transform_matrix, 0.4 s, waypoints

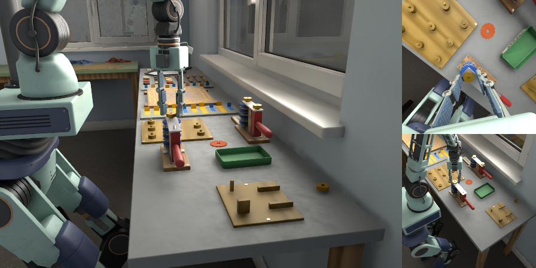R 333 114 132, 0 0 -100, 84 -54 0, 42. Base. Camera 268 -857 384, 15 93 -33, 99 -16 -1
matrix: 0.542 0.840 -0.003 0.333 0.840 -0.542 0.000 0.114 -0.002 -0.002 -1.000 0.132; gripper: 0.042
base: 0.000 0.000 0.000

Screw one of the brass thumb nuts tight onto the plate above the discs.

matrix: -0.271 0.963 -0.001 0.334 0.963 0.271 -0.002 0.114 -0.001 -0.002 -1.000 0.132
